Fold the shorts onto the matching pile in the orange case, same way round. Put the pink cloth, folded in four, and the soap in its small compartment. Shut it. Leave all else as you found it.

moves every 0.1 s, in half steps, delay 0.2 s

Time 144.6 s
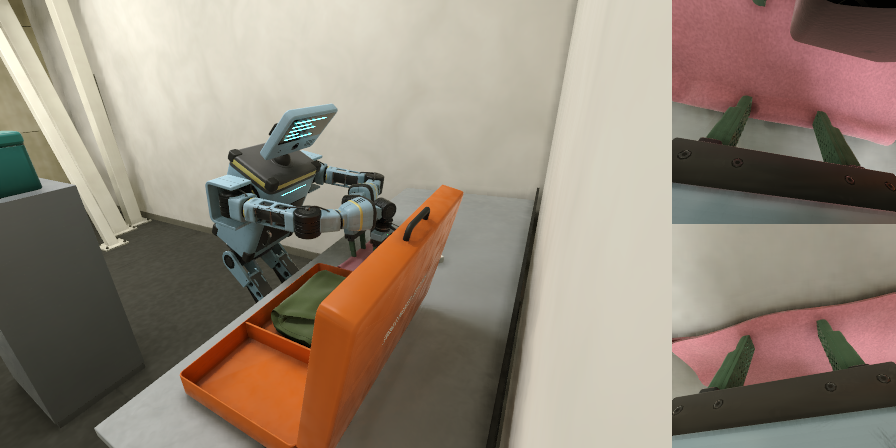C523 R533664549492600505446500416073e467607515 L513664562508599494446500416071e538612636

R498502501
R498504501 L502502499
R499506498 L502506499
R499508498 L500508500
R500508500 L500506500
R500506500500500500497 L500504500
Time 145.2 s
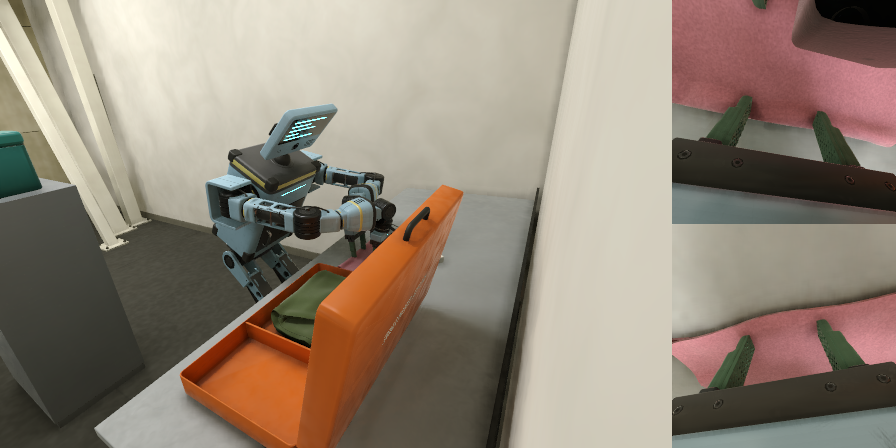C523 R533665549492600505446500416073e467607514 L514665562508599494446500416071e537612636

R500506500500500500496 L500506500
R500506500 L500508500
R498506501500500500503
R498506501 L500506500
R500506500
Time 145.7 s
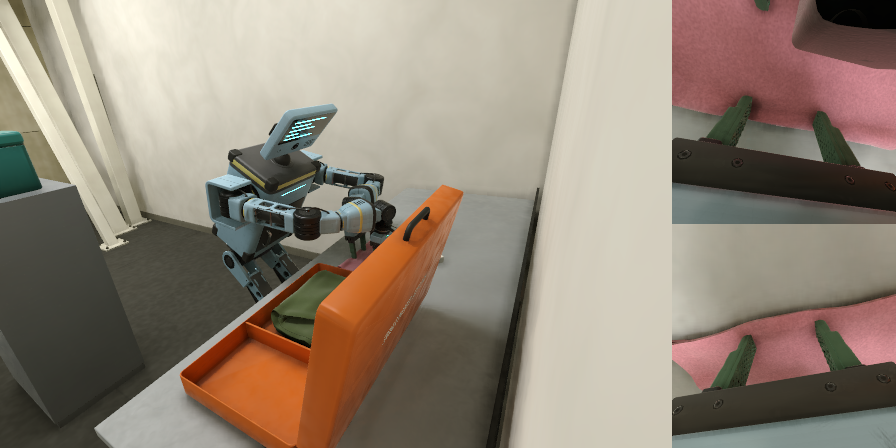C523 R533666549492600505446500416071e467608514 L514666562509599494446500416071e537613636

hold
hold
R500506500 L500506500
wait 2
R500506500500500500490 L499506498500500500490
R500506500500500500490 L499506498500500500490
L500506500
L500504500498500501503
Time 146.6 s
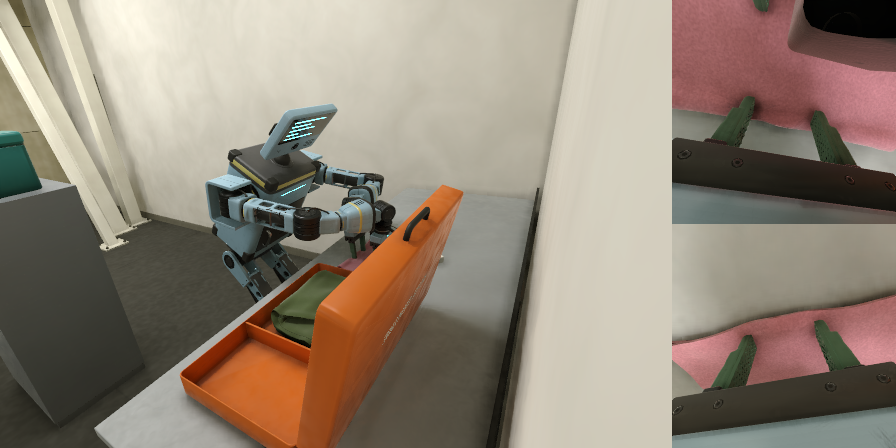C523 R533667549492600505446500416062e467608514 L514666562509599495446500416061e537613636

R499508498499500503491 L500506500500500500492
hold
R499506498
R499506498500500500503
R499506498500500500492 L502506499498500501492
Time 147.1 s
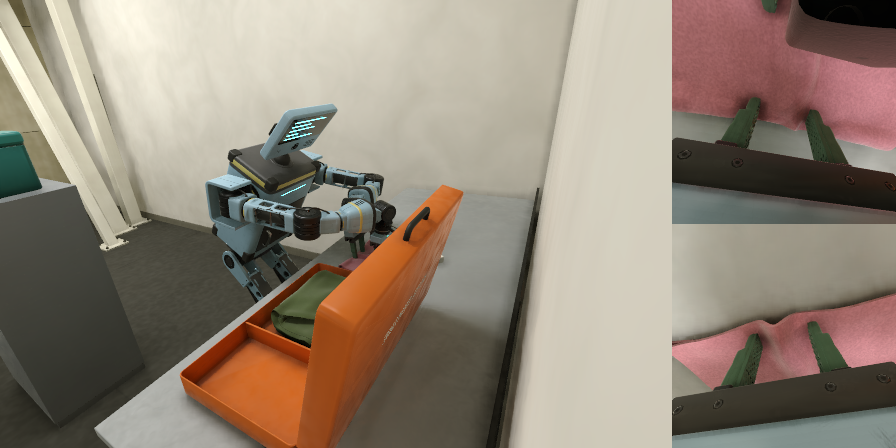C523 R533667549492600505446500416053e467608515 L514667562509599495446500416054e537613636

R500506500500500500490
R500508500
hold
R500506500498500501492 L501506502500500500491
hold
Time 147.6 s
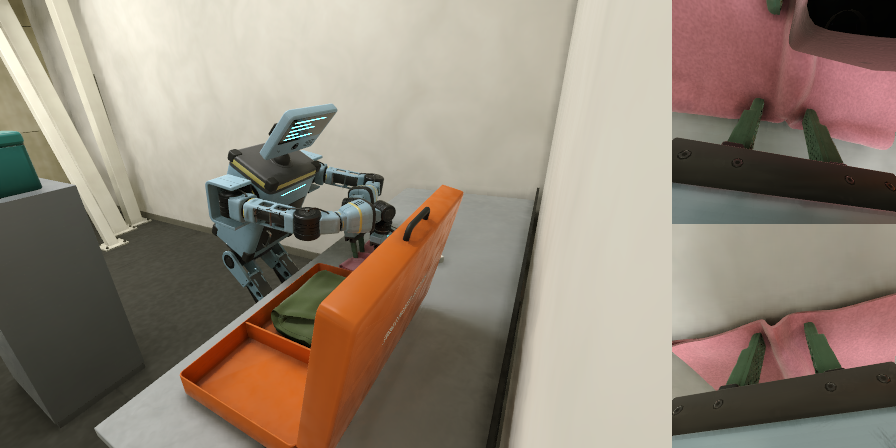C523 R533667549492600505446500416046e467608514 L514667562509599494446500416046e537613636

hold
L500508500501500502503
R499508498501500502490 L500508500501500502492
R499506498501500502490 L500506500500500500490
R499506498500500500503
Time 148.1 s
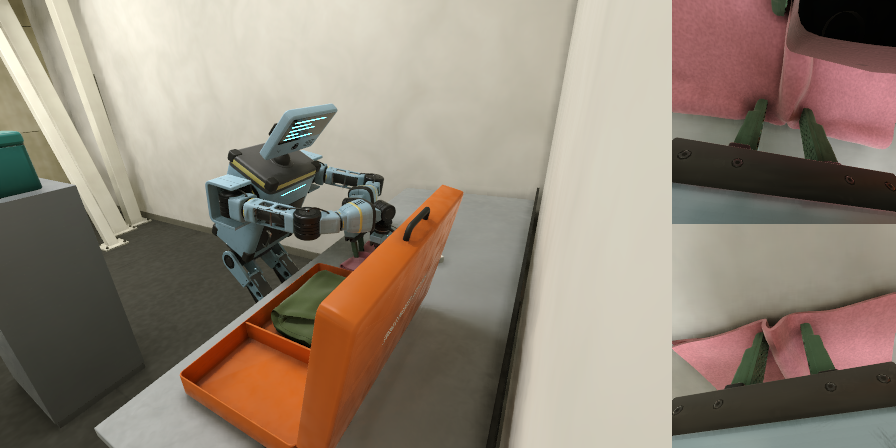C523 R533667550492600505446500416029e467608515 L514667562508599494446500416034e537613636

L500506500500500500503
R499508498500500500493 L500506500500500500492
R500506500498500501490 L502508499500500500490
R500506500499500503490
L500506500
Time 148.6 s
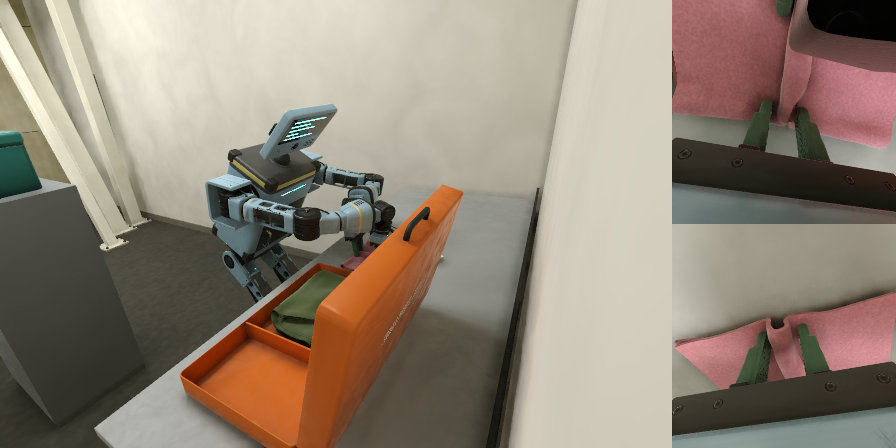C523 R533667550492600505446500416022e467608514 L514667562509599494446500416023e537613636

R499508498500500500490 L500506500500500500490
R499508498500500500490 L500506500500500500490
R501506497 L500506500501500502492
L501508502
R501508497500502500494
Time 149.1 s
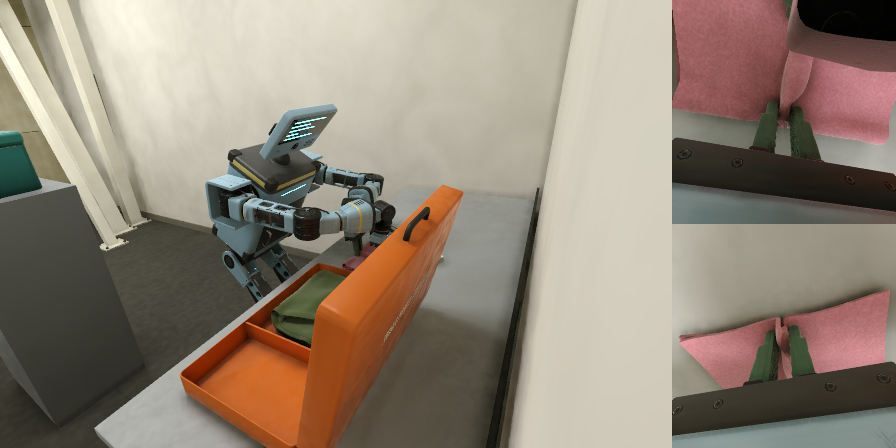C523 R533667550492600505446500416014e467608515 L514667562509599494446500416015e537613636

hold
R501506497 L501506502
hold
R499506498498500501495 L501508502500500500494
L501508502500500500494
L501508502500500500495
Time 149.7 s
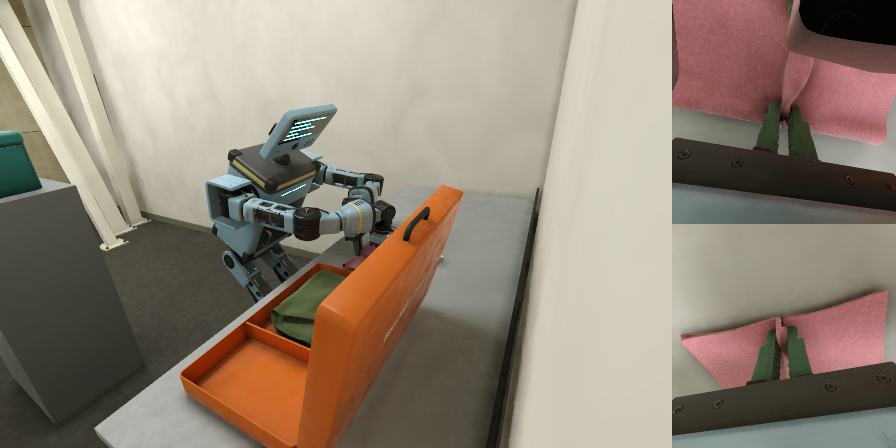C523 R533667550492600506445500416009e467608514 L514666562509599494446500416010e537613636

R502508499 L501508502500500500495
L501506502500500500495
hold
hold
R501500497 L500500500
R501492497 L500494500503500501500
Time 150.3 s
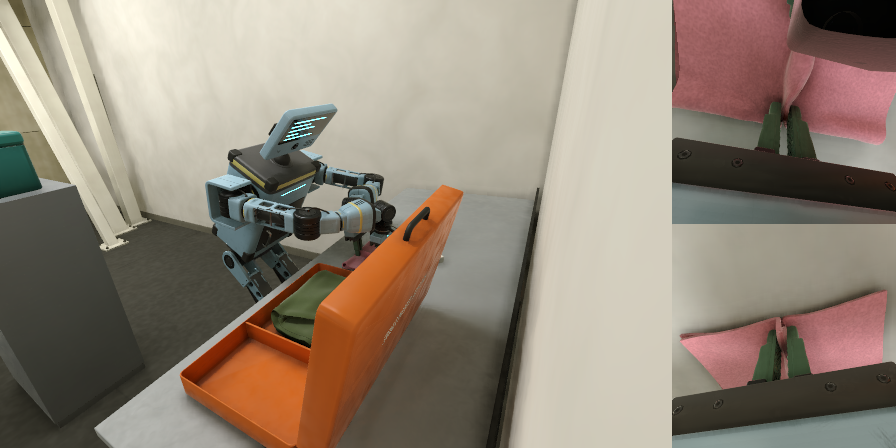C523 R533667550492600505445500416009e467608515 L514666562509599494446499416009e537613637

R501486497 L500486500
R500480500 L500480500
R500476500 L498476501
R500472500 L500474500
R500470500 L500472500
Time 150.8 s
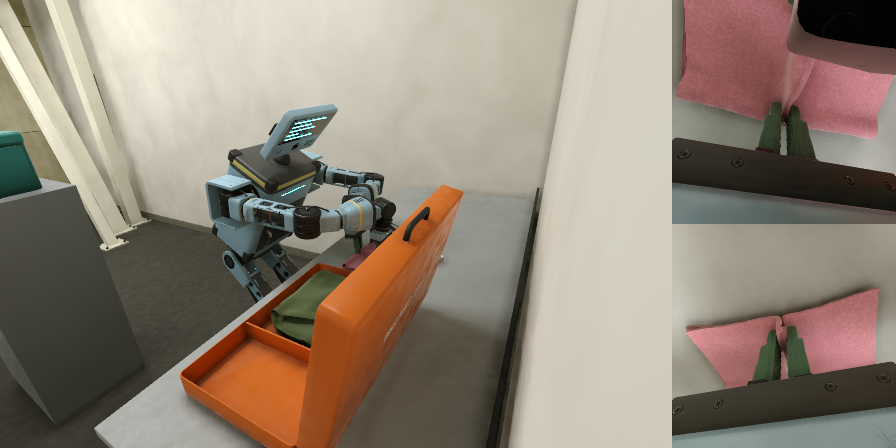C523 R533662549492600505445500416009e467606514 L514662562509599495446500416008e538611636

R502468499 L500468500501502502500
R501468497 L500466500
R499464498 L500466500
R499462498 L500462500
R501460497502502499500 L500460500502502499500
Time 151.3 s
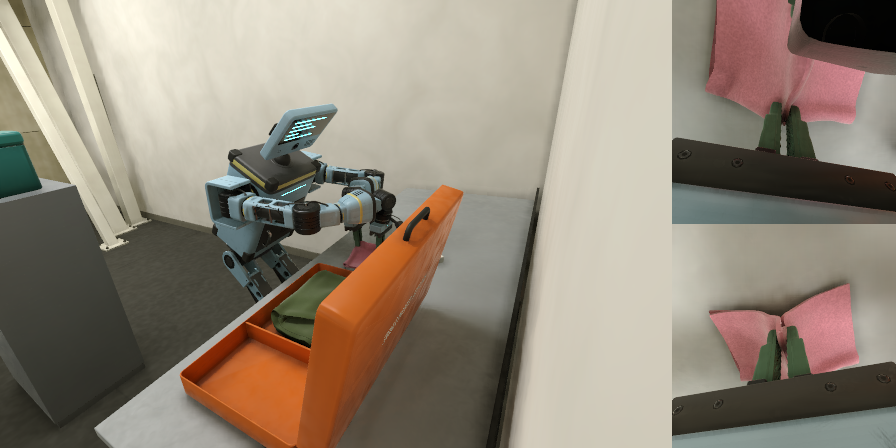C523 R533653549492600505445499416009e467601513 L514653562508600495445500417008e538607635

R501458497502504499500 L502458499502504499500
R501458497500504500500 L502458499500504500500e502472499
R500460496501506502500 L502460499500504500500e502472499
R500462496500508500500 L504464500500508500500e501478497
R499466491500512500500 L506466499500514500500e501480502
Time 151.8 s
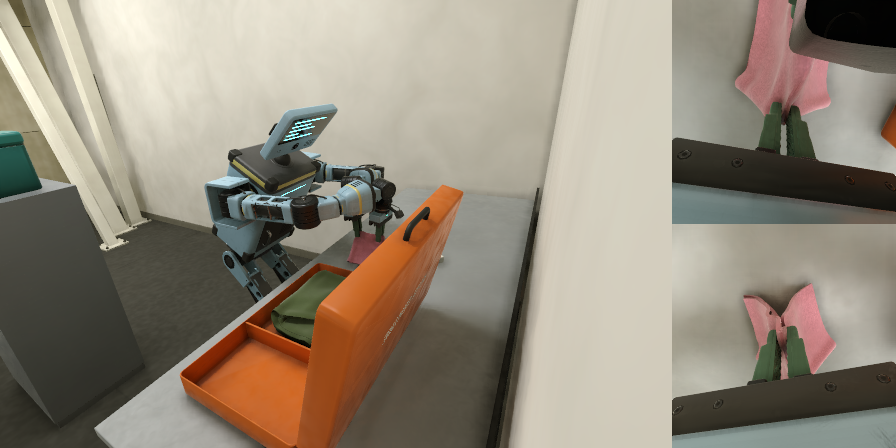C523 R533642548492599506443500418009e467595513 L514642562508600495442500418008e538600635

R499466487500518500500 L508466498502518499500
R497468483502524499500 L511468498502524499500
R496472481502528499500 L511472498502528499500
R498472480502530499500 L512472497502528499500
R497474483502528499500 L511476496502526499500
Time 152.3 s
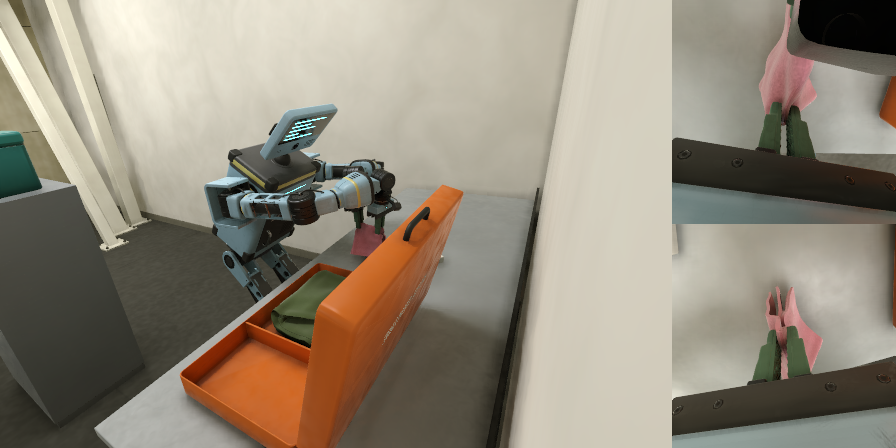C523 R532633544494599508428501430009e465591510 L516633561508600494428501431008e538595635

R497478483502526499500 L511478496502526499500e499472503
R497478483502524499500 L511478496501526497500e499460505
R496478481501524497500 L512478493501524497500
R496480481501524497500 L514480492501524497500
R495486484502524499500 L511486491502524496500
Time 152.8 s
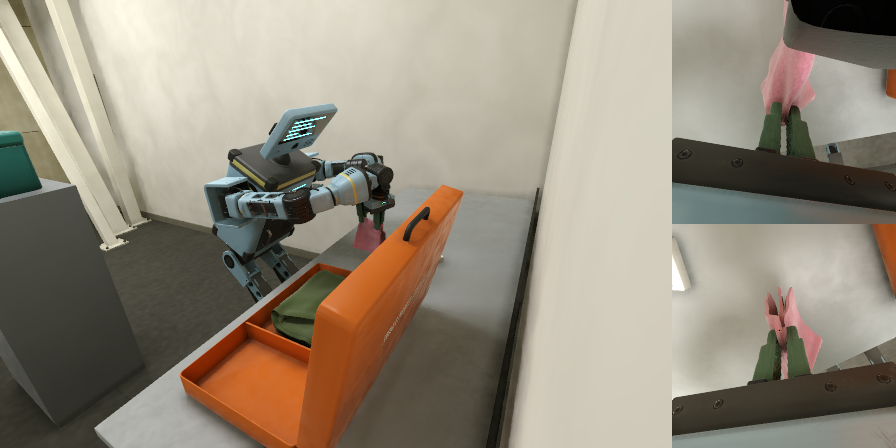C523 R531626540498599510414504450008e462588505 L520626560508599493413504450008e538588635

R495484484501524497500 L512484493501524497500
R496486486501524497500 L512486493501524497500
R496486486501524497500 L512486493501524497500
R495488487502522499500 L511488491501522497500
R495490487500522500500 L511490491501522497500
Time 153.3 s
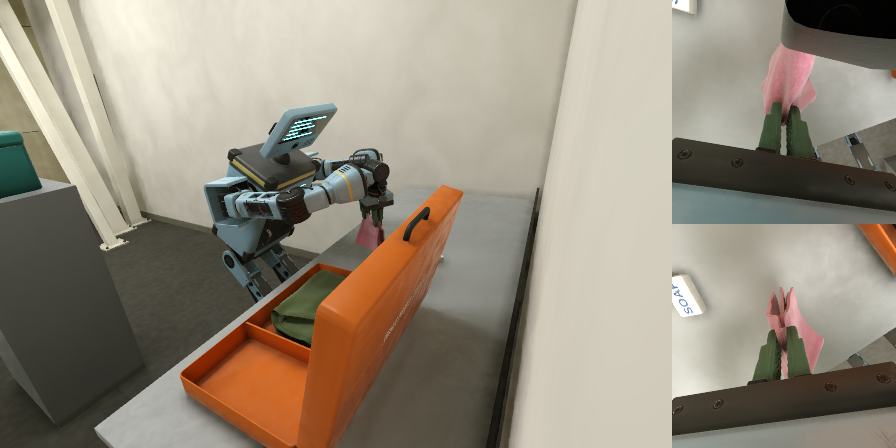C523 R530622536503599511405506470008e458586501 L523622558509599493405506471008e537586634

R495492487499522498500 L511492491501522497500
R494492490501522497500 L511492491501522497500
R494492490501520497500 L509492492501520497500
R494492490499520498500 L509492492499520498500
R495492491500520500500 L509494492500520500500
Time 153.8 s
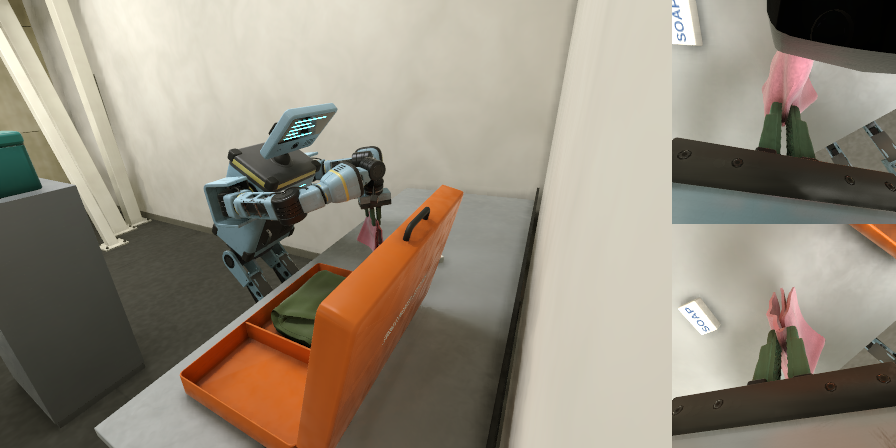C523 R528620532507599511401508490008e455585497 L526620555509599492401509490008e537585632

R495494491502518499500 L509496492500518500500
R495496491501516497500 L508496490501516497500
R496496493499516498500 L507496491501516497500
R496496493500516500500 L506496494499516498500
R497496495500514500500 L508496493499514498500
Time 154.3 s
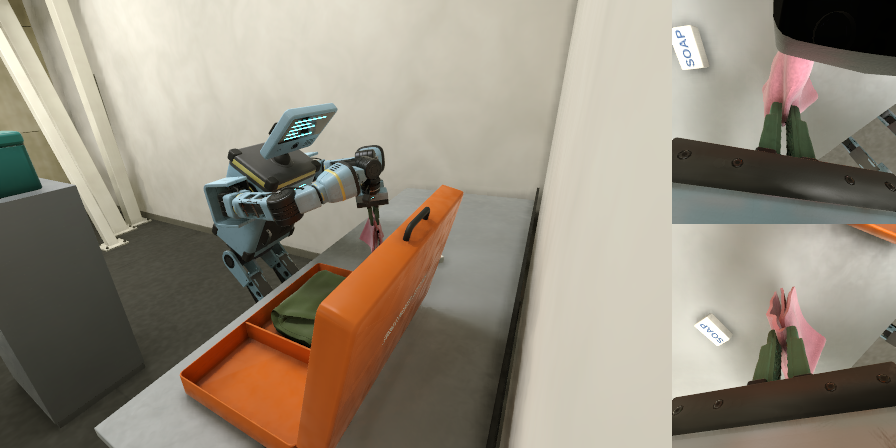C523 R527618530510599509401509507008e453585495 L528618553509599490401510507008e536585631

R497498495500512500500 L508496493500512500500
R495498496500510500500 L504498495500512500500
R495498496500510500500 L504498495499510498500
R498498497499508498500 L504498495499508498500
hold
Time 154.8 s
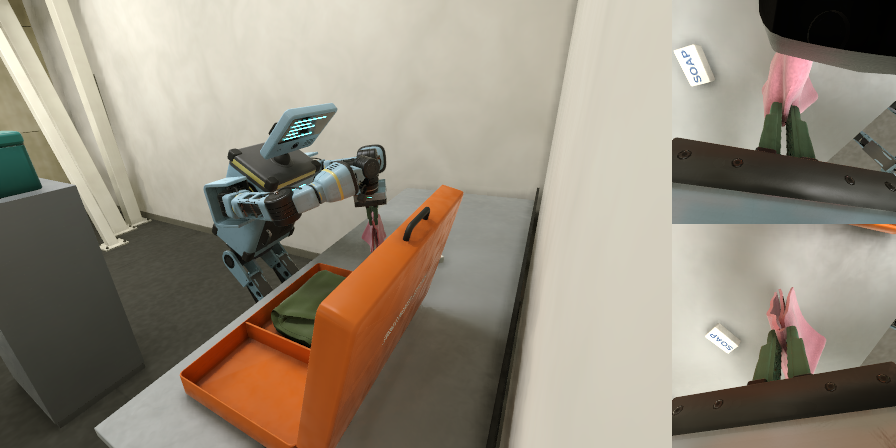C523 R525617529511599508402510517008e451584493 L530617551508599489402510518008e536585630

R500500500500502500500
hold
hold
hold
hold
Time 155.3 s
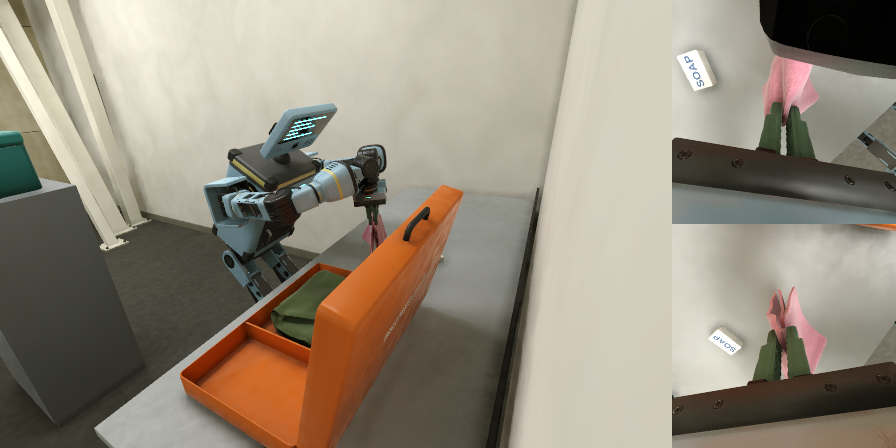C523 R525617528512599508402510519008e451584493 L530617551509599488403511520008e536585630

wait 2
B501498499
B502495497
B504491496
B505488495
B506485494
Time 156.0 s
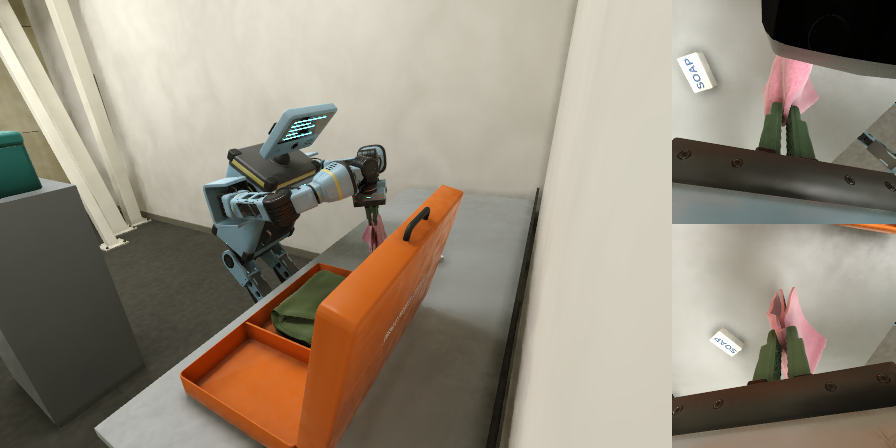C523 R524617526512599507402510520008e450584491 L529617548508599488403511520008e536585627

B507483493
B508480491
B508478490
B509475489
B511473488
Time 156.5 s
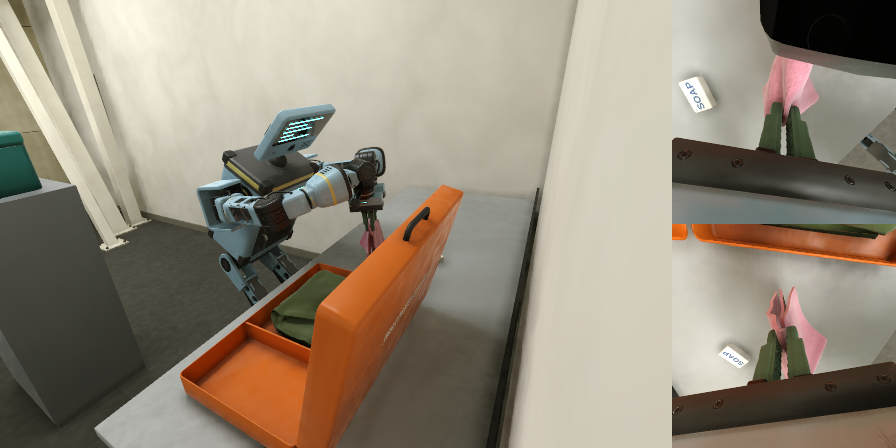C523 R520617512512599507403510523008e444584479 L525617534508599488403511523008e534585613

B512471487
B512469486
B513467486
B513465485
B514464484
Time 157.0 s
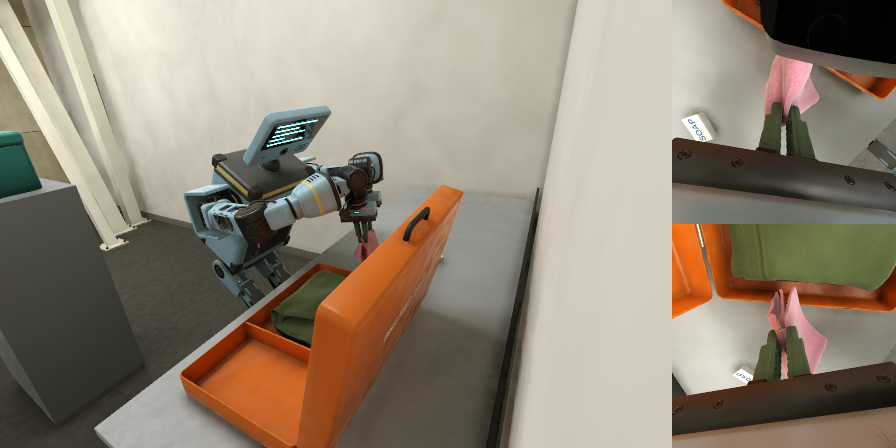C523 R511617489512599507404510528008e434584460 L518617511507599488405511528008e531585589

B514463484
B515463484
B515462483
B515461483
B515461483
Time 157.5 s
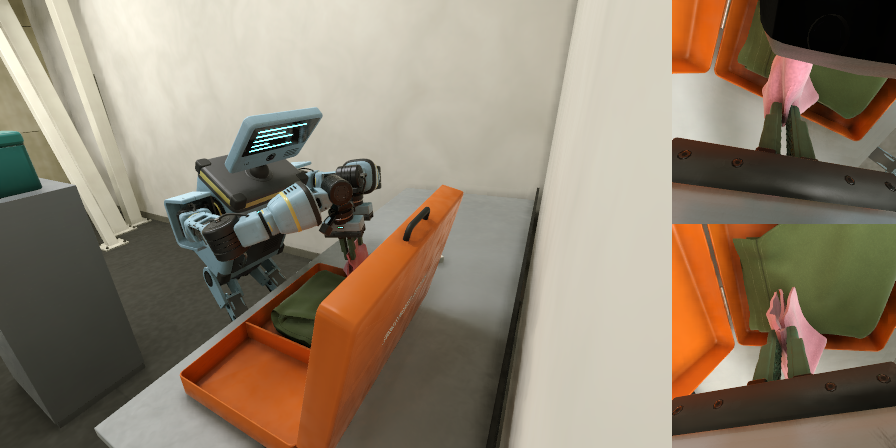C523 R499617461513599506406510534008e420584437 L507617483507599487407511534008e524585560

B515461483
B515461483
B515462483
B514463483
B514463484
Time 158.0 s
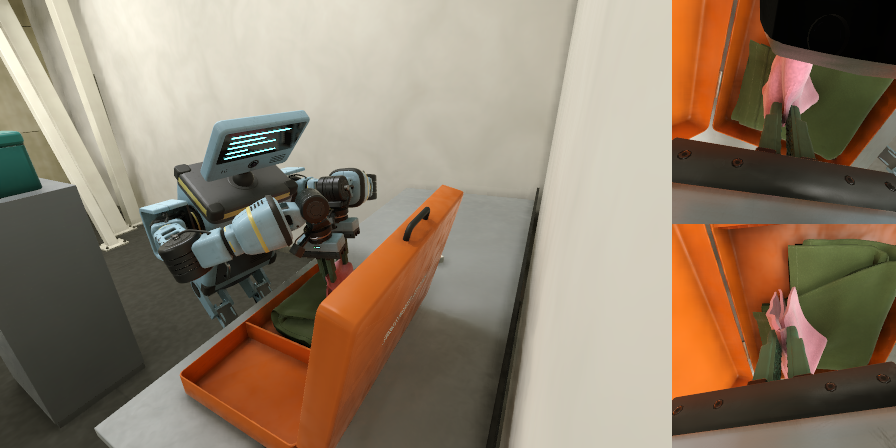C523 R484617433513599505409510540008e403584414 L493617454506599487409511540008e516585530

B514464485
B513466485
B512468485
B512469486
B512471488
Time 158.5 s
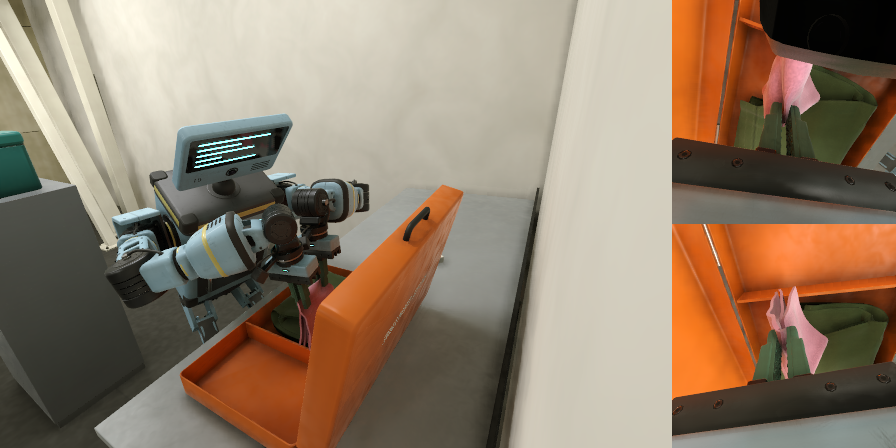C523 R469617408513599504411510545008e387584395 L479617429505599487412511545008e507585503

B511474489
B509476489
B508478490
B508481492
B507484493
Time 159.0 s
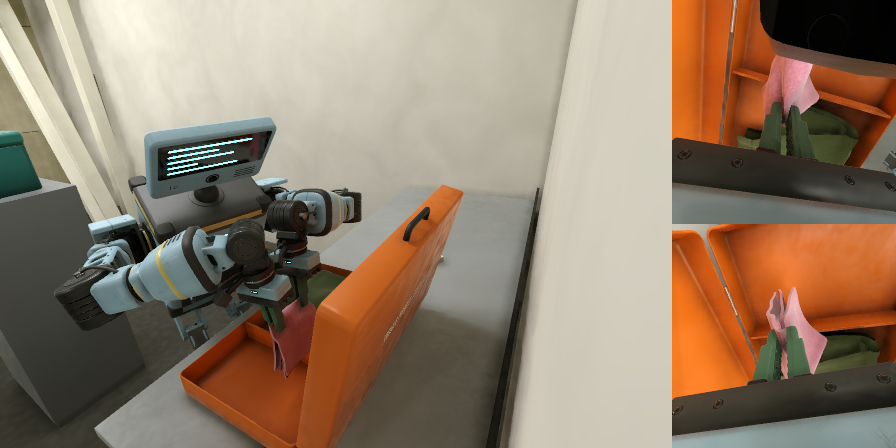C523 R457617391514599504413510549008e375584381 L468617411504599486414511549008e499585484

B505486494
B504489495
B503492496
B502495498
hold
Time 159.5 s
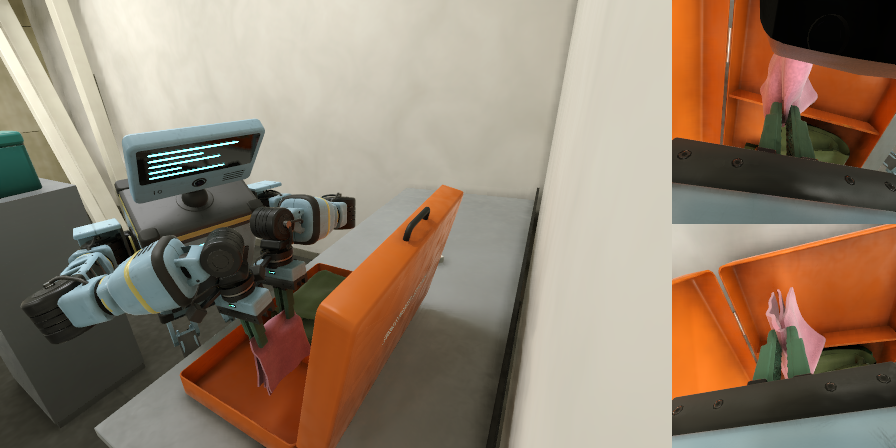C523 R450617382514599503414510551008e369584374 L462617402504599486415511551008e495585475

hold
hold
hold
hold
hold
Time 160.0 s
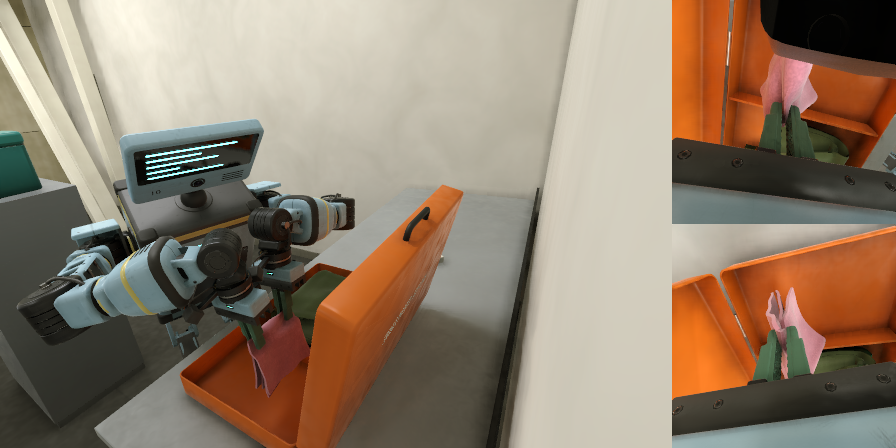C523 R450617382514599503414510551008e368584374 L462617402504599486415511551008e494585474

hold
hold
hold
hold
hold
